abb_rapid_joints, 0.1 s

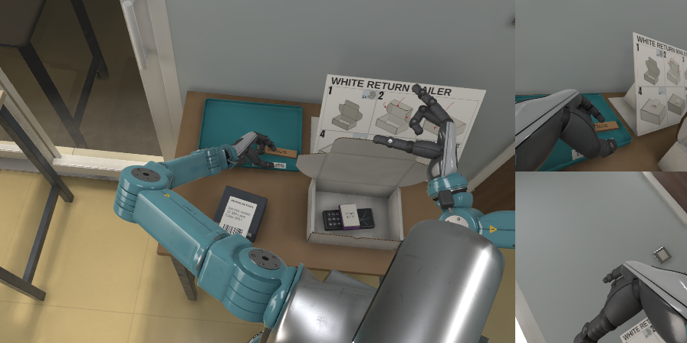R joints 144 8 -121 129 4 -69 -146, 418 126 1333, 27 96 -7, 92 -24 29, 72, tips 15 -12 123, 15 105 124, 6 44 75. L joints 50 72 -88 84 33 17 103, 486 364 874, 23 -76 -61, -96 -29 0, 23, tips 15 -20 124, 16 -73 125, 6 -44 74. Torso joints 357. Base. Camera -115 207 1997, 43 14 -89, 41 -91 6
T_ROB_R: MoveAbsJ [144.2,7.8,-121.4,128.7,4.1,-69.4,-146.4], vmax, fine, tool0;
T_ROB_R: g_MoveTo 71.9;
T_ROB_R: Set_thumb [15.1,-12.3,123.0];
T_ROB_R: Set_index [15.2,105.4,123.7];
T_ROB_R: Set_middle [6.1,43.9,74.9];
T_ROB_L: MoveAbsJ [49.9,72.2,-88.0,84.0,32.9,16.9,102.7], vmax, fine, tool0;
T_ROB_L: g_MoveTo 22.8;
T_ROB_L: Set_thumb [15.4,-20.3,124.0];
T_ROB_L: Set_index [15.6,-72.7,125.3];
T_ROB_L: Set_middle [6.3,-43.5,74.4];
Set_torso [357.3];
Set_base [0.0,0.0,0.0];

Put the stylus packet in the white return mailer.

T_ROB_R: MoveAbsJ [144.2,7.9,-121.4,128.8,4.0,-69.5,-146.4], vmax, fine, tool0;
T_ROB_R: g_MoveTo 71.5;
T_ROB_R: Set_thumb [15.0,-12.0,123.1];
T_ROB_R: Set_index [15.1,105.6,124.2];
T_ROB_R: Set_middle [6.1,43.9,74.8];
T_ROB_L: MoveAbsJ [58.8,64.9,-97.7,67.9,24.0,26.1,115.6], vmax, fine, tool0;
T_ROB_L: g_MoveTo 22.7;
T_ROB_L: Set_thumb [15.3,-19.8,123.9];
T_ROB_L: Set_index [15.5,-72.9,125.3];
T_ROB_L: Set_middle [6.8,-43.5,74.2];
